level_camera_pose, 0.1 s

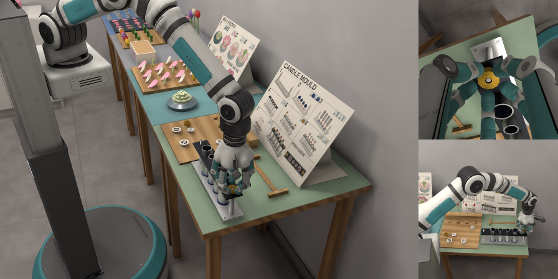R 62 679 771, 0 100 0, -59 0 81, 29, tips 0 -22 146, 21 -7 146, 13 18 146, -14 18 147, -21 -7 147. Camera 799, 0 56 83, 100 0 0
R516670443500600500441500581029t500500500i500500500m500500500r500500500l500500500

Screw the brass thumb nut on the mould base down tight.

R516671443500600500435500576029
